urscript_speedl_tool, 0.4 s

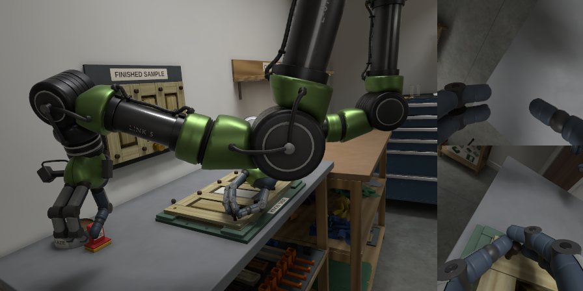R 20 276 626, -54 49 -69, -81 -51 28, 1, tips 0 -6 145, 12 5 146, -12 19 146. L -241 228 448, -3 93 -38, 8 38 92, 36, tips 0 27 129, 12 -26 130, -12 -26 131. Base. Camera 320, -2 19 98, 100 9 0

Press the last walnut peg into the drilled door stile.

speedl(in_tool([-0.004, -0.002, -0.005, 0.00, 0.00, 0.00]), a=5) # right
rq_move(255) # right
set_thumb([0.000, 0.002, 0.000]) # right
set_index([0.000, 0.000, 0.000]) # right
set_middle([0.000, 0.002, 0.003]) # right
speedl(in_tool([0.000, 0.000, 0.000, 0.00, 0.00, 0.00]), a=5) # left
rq_move(182) # left
set_thumb([0.000, 0.000, 0.000]) # left
set_index([0.000, 0.000, 0.000]) # left
set_middle([0.000, 0.000, 0.000]) # left
set_base([0.000, 0.000, 0.000])
